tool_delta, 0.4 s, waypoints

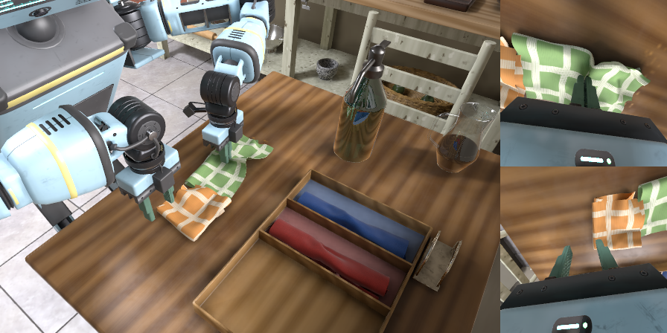R -185 580 469, 0 100 0, 56 1 83, 45. L -66 662 696, 1 100 1, 50 -1 86, 2. Base. Camera 1446, 0 71 71, 100 0 0

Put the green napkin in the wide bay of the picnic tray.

R500500500 L501489475500500500498
